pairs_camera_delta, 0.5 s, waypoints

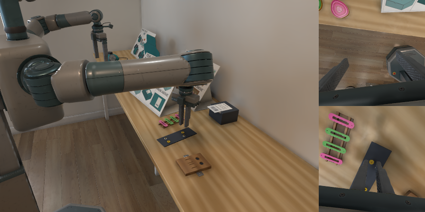R 123 87 1138, 0 88 47, 77 30 -57, 20. L -375 -309 1475, 0 89 46, 61 36 -70, 128. Base. Camera 665, 0 -89 -46

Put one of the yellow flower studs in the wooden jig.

R: position x=+1 y=+36 z=+19 rotation rx=+0.0 ry=+0.1 rz=+0.0 | L: position x=+0 y=+0 z=+0 rotation rx=+0.1 ry=+0.0 rz=+0.0 | base forward=+0 left=+0 turn_left=+0.0
